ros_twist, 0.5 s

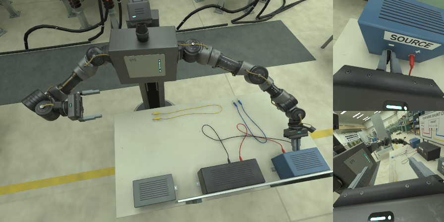R 392 -215 1178, -15 99 -7, 98 13 -16, 110. L 585 830 860, 79 8 -61, 9 -100 -1, 11. Base. Camera 818 75 1828, -49 2 -87, 7 100 -1

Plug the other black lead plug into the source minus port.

right_twist: {linear: {x: 0.001, y: 0.001, z: 0.000}, angular: {x: 0.00, y: 0.00, z: 0.00}}
right_gripper: {position: 0.110}
left_twist: {linear: {x: -0.001, y: 0.000, z: 0.000}, angular: {x: -0.01, y: 0.00, z: 0.01}}
left_gripper: {position: 0.029}
cmd_vel: {linear: {x: 0.000, y: 0.000}, angular: {z: 0.000}}
